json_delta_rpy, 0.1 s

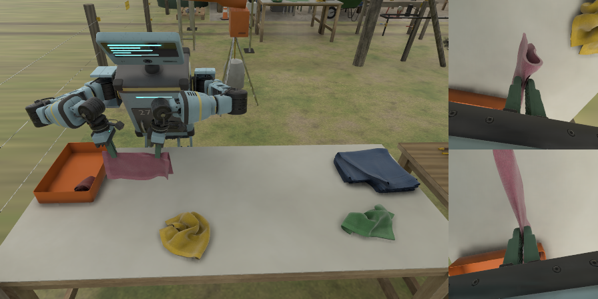R 476 -128 236, 1 18 -98, 100 0 1, 4. L 479 49 233, 1 -18 -98, 100 0 1, 8. Base. Camera 1425 269 931, -81 5 -58, 5 100 1

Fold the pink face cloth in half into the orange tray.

{"right": {"grip": 0.00}}
